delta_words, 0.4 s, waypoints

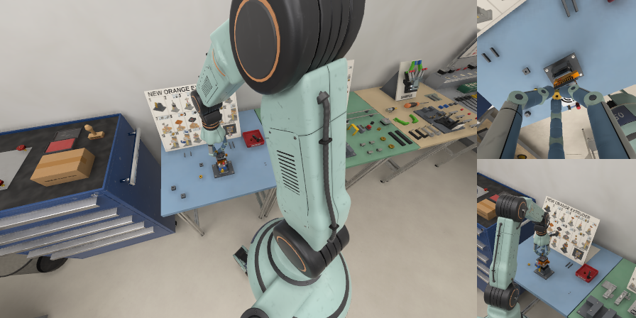R -97 541 424, 0 100 1, 74 1 -67, 10, tips 0 -12 146, 11 7 147, -12 6 147. Base. Camera 678, 0 82 58, 100 0 0

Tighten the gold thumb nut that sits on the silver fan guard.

R up 1 tipaway 0 open 8t500495500i504503500m496502499 B500500500
